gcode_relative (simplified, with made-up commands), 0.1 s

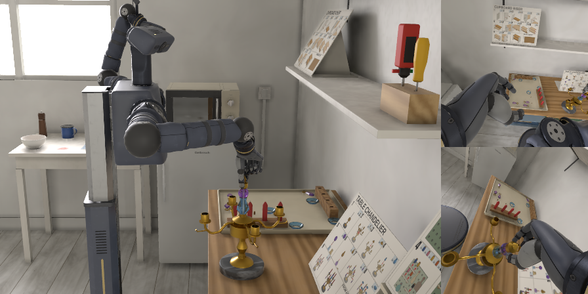R 371 -321 306, -1 -2 -100, 42 91 -2, 16, tips 14 26 124, 15 68 125, 7 45 69, -10 42 62, -22 41 56. L 120 380 686, 17 -62 -77, -97 -26 -1, 27, tips 15 -18 124, 15 -76 125, 6 -44 74, -10 -40 66, -21 -39 59. Base. Camera 108 -1798 829, 12 96 -26, 99 -12 1

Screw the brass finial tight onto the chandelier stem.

T1 G91 G1 X0.0 Y0.0 Z0.0 A0.0 B0.0 C0.0 S17.4
T1 M100 (thumb) -5.5 2.1 -0.1
T1 M100 (index) 5.1 -0.8 -0.1
T2 G91 G1 X0.0 Y0.0 Z0.0 A0.0 B0.0 C0.0 S27.0
